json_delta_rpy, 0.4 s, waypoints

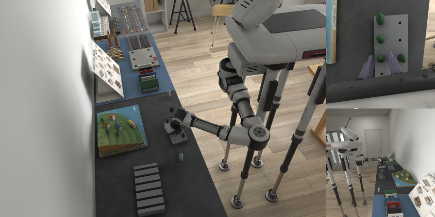R 577 95 44, 16 -39 -91, -92 -39 1, 34. Base. Camera 637 1021 1084, -2 -74 -68, -99 10 -8

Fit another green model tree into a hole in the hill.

{"arm": {"position": {"x": 0.1, "y": -0.2, "z": 0.4}, "rotation": {"roll": 0.1, "pitch": -0.7, "yaw": -0.4}, "grip": 0.03}, "base": {"forward": -0.4, "left": 0.1, "turn_left": 0.0}}
